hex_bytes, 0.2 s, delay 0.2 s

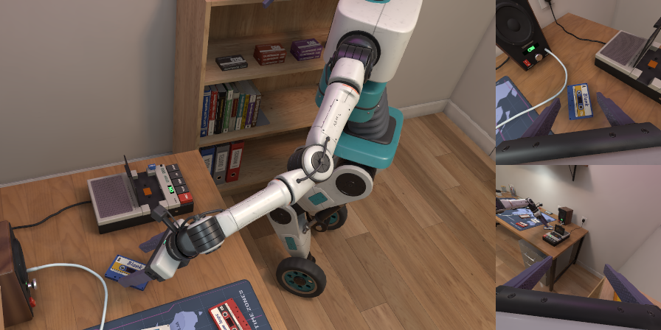R 93 648 1403, -61 48 -63, -76 -11 64, 128. L -133 965 605, -59 79 19, 31 0 95, 90. Camera 1014, 10 70 70, 99 -13 0

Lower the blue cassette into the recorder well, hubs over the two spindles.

8007FF8018008008000007C98008738008008004CA
